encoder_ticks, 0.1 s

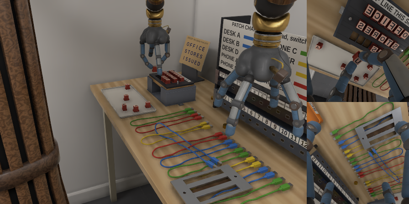R joints 100 91 -122 133 68 -66 -53, 359 -499 216, 0 0 -100, 0 100 0, 195, tips 0 -110 179, 109 0 179, 0 109 179, -109 0 179. L joints -61 82 117 105 -74 -67 96, 601 128 155, 0 0 -100, 82 -57 0, 15, tips 0 17 179, 141 0 162, 0 -17 179, -136 0 165. Torso joints 517. Camera -273 -792 550, 62 66 -42, 73 -69 0
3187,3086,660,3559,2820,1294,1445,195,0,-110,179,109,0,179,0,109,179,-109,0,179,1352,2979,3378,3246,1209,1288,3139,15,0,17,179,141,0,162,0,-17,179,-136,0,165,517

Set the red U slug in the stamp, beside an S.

3187,3086,661,3559,2820,1294,1445,195,0,-110,179,109,0,179,0,109,179,-109,0,179,1374,2997,3402,3191,1172,1329,3317,0,0,15,178,141,0,162,0,-14,177,-137,0,165,517
